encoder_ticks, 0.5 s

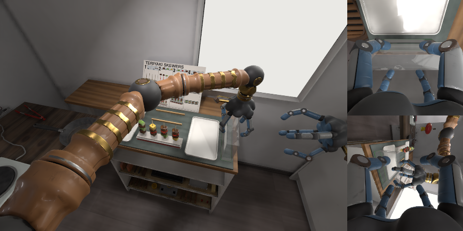R joints 87 51 -67 100 122 -95 -22, 562 -392 260, 12 94 -33, 73 14 67, 112, tips 0 -66 179, 66 0 179, 0 66 178, -66 0 178. L joints -6 83 -86 66 82 -91 -70, 691 -228 149, 0 0 -100, 79 61 0, 108, tips 0 64 179, 64 0 178, 0 -64 179, -64 0 178. Torso joints 350. Base. Head 7 45. Camera 118 5 757, 70 9 -71, 12 -99 0
3037,2623,1283,3182,3436,971,1800,112,0,-66,179,66,0,179,0,66,178,-66,0,178,1983,2993,1068,2804,2979,1018,1246,108,0,64,179,64,0,178,0,-64,179,-64,0,178,350,0,0,2048,2127,2556

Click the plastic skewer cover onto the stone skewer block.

3037,2622,1283,3182,3436,971,1799,112,0,-65,179,66,0,178,0,66,178,-66,0,178,1983,2982,1064,2804,2969,1027,1246,109,0,64,179,64,0,178,0,-64,179,-64,0,179,350,0,0,2048,2127,2556
